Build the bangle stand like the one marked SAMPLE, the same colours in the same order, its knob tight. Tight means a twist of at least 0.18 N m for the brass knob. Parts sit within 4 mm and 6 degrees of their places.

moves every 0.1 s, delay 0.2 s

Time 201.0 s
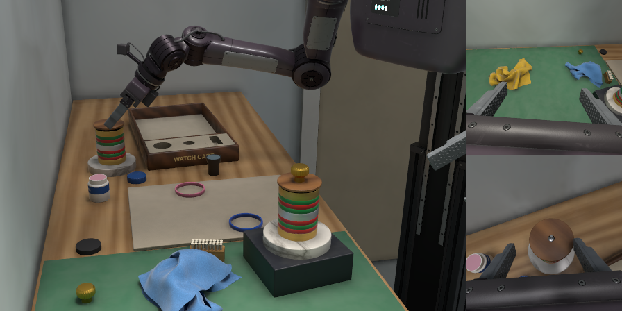C522 R428613590435576504507500600088e547583603 L560568399416554498498501600110e667563443

R503503443498483502467e496502495
R502503443498483502500e493503493
R503503443499484502500e490502493
R504503444499484501500e488502493
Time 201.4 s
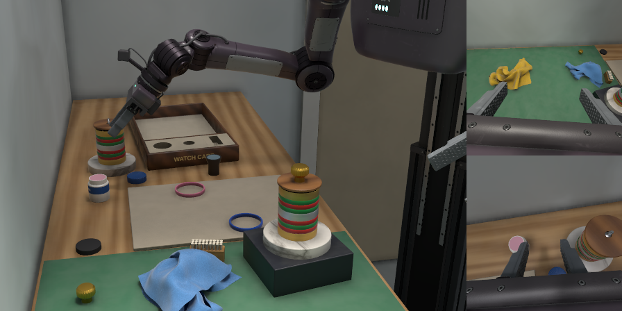C522 R430613566435575488484502599048e548584601 L560568398416554498498501600110e667563443

R504502444498483501500e485502492
R503503444498483502500e484502490
R503503444499484502500e482503488
R504503444499484502500e481502486
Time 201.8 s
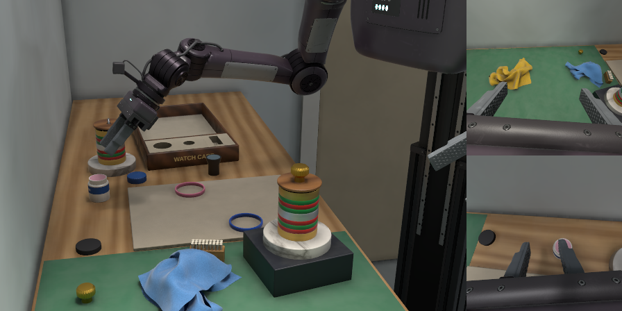C522 R432615541438573471460503591042e543585598 L560568398416554498498501600110e667563443

R505502444498484502500e480502484
R505502445498483501500e478501481
R505502445499483501500e477500478
R505502445499484502500e477499476
